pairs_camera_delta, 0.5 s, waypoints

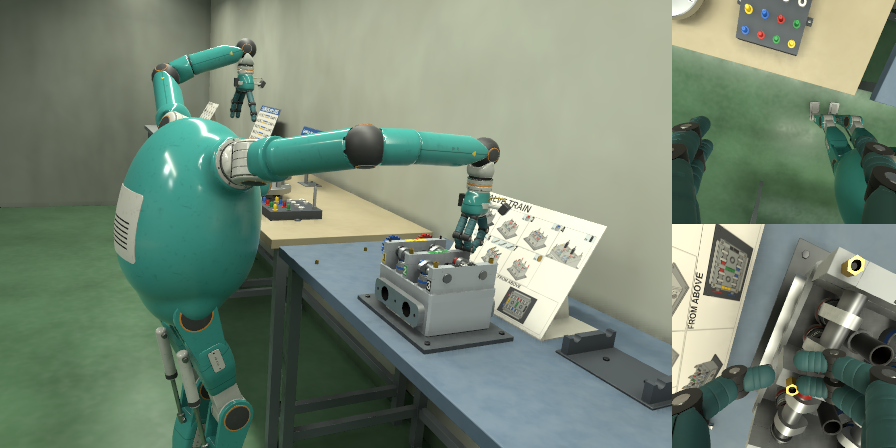R 324 63 1366, -7 97 24, -65 14 -75, 15, tips 0 -16 129, 12 16 131, -12 17 131. L -334 -394 2074, -7 97 24, 59 24 -77, 126, tips 0 75 145, 12 -74 147, -12 -74 147. Base. Camera 1400, 7 -97 -24

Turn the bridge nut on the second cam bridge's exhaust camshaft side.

R: position x=-24 y=-5 z=+13 rotation rx=+0.0 ry=+0.0 rz=-0.3 grip=-3 thumb thumb_x=+0 thumb_y=+0 thumb_z=+0 index index_x=+0 index_y=-1 index_z=+0 middle middle_x=+0 middle_y=-4 middle_z=-1 | L: position x=+0 y=+0 z=+1 | base forward=+0 left=+0 turn_left=+0.0
